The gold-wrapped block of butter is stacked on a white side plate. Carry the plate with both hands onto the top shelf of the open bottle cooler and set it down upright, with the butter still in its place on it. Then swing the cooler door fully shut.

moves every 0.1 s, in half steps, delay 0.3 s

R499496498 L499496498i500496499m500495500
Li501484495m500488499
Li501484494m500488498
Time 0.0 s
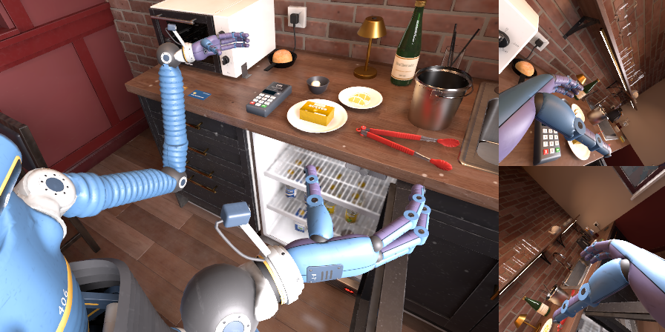C543 R530579321543498590590500457116t515473639i523611642m506611642r489611637e489691232 L476597500580490441440498420116t515527639i523389642m506389642r489389637e399717475

Li501485493m500490499
Li501485492m499493499
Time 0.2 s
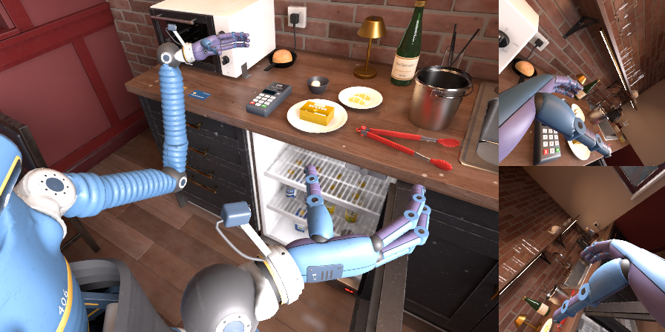C543 R530579321543498590590500457116t515473639i523611642m506611642r489611637e489691232 L477597500580490441440498420116t515527639i523382640m506383642r489389637e399717475

R497498497 Li501486492m499494500
Lm500495500
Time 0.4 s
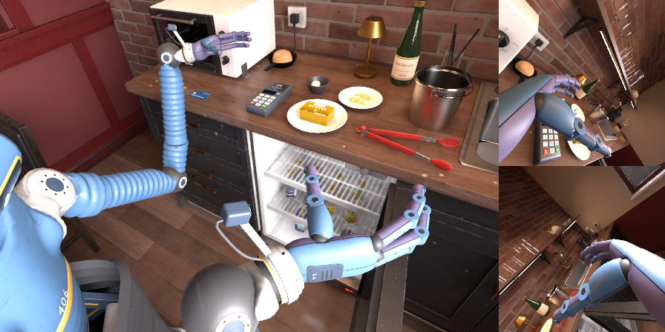C543 R530579321543498590590500457116t515473639i523611642m506611642r489611637e489691232 L477597500580490441440498420116t515527639i524371636m506375641r489389637e399718475

Lm500496500
R499496496 Li500499499
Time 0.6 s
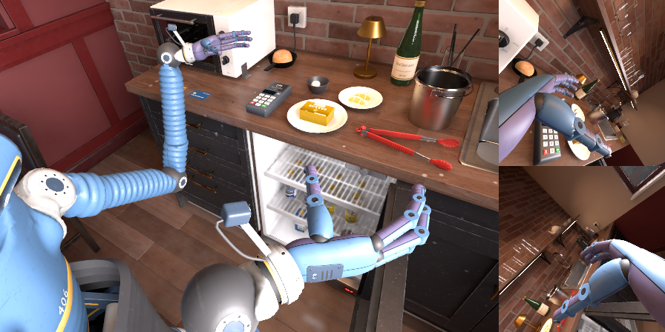C543 R530579321543498590590500457116t515473639i523611642m506611642r489611637e489691232 L477597500580490441440498420116t515527639i525360630m505371641r489389637e399718475

hold
hold
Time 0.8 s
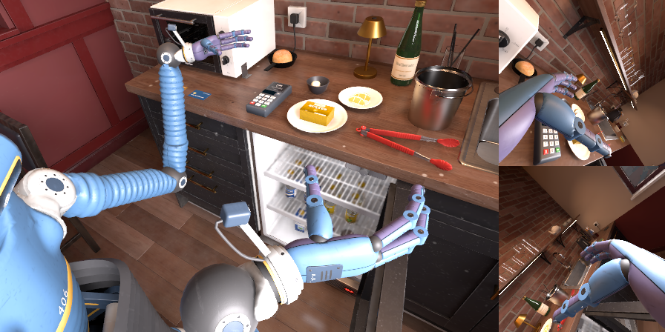C543 R529579321543498590590500457116t515473639i523611642m506611642r489611637e489691232 L477597500580490441440498420116t515527639i525357628m506368641r489389637e399718475

hold
hold
L499494496
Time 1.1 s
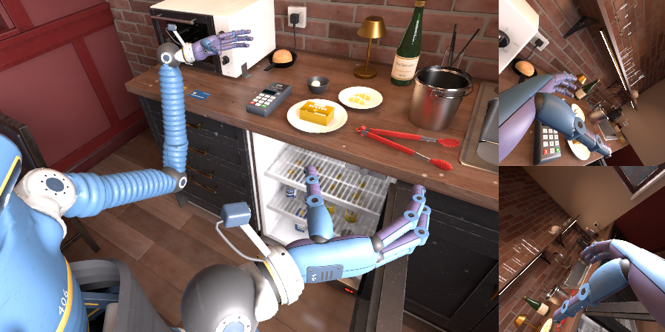C543 R530579321543498590590500457116t515473639i523611642m506611642r489611637e489691232 L477597500580490441440498420116t515527639i525357627m505367641r489389637e399718475

L497492495
L495492495
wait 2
Ri500506498m500507500 L499494498
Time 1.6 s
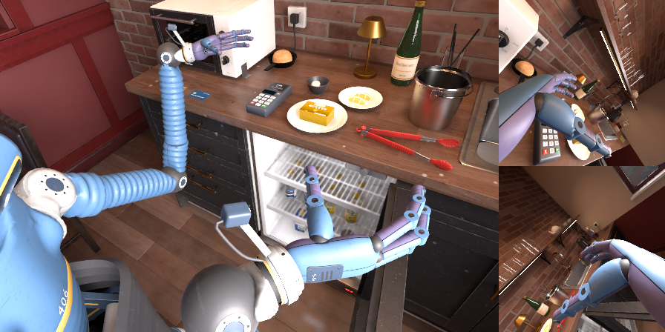C543 R530579321543498590590500457116t515473639i523611642m506611642r489611637e489691232 L476597500580490441440498420116t515527639i525357627m505367641r489389637e399717475

Ri501516494m499512498
Ri501516494m499511498
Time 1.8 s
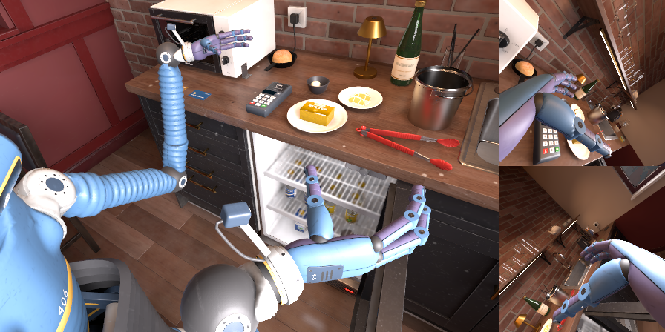C543 R530579321543498590590500457116t515473639i523611642m506611642r489611637e489691232 L476597500580490441440498420116t515527639i525357627m505367641r489389637e399717475

Ri501515493m500509499
Ri501515492m500506500
